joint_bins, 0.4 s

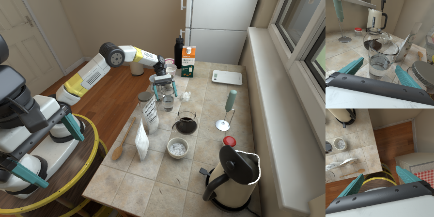R joints -14 7 0 77 -9 98 13, 498 -124 403, 0 0 -100, 0 -100 0, 110. L joints 49 51 -14 67 58 97 46, 563 507 86, 45 -77 -45, -87 -50 0, 110. Camera 798 -226 733, -25 67 -70, 95 30 -5

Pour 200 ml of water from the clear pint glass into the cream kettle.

128 128 128 128 128 128 128 255 120 126 130 143 130 114 123 255
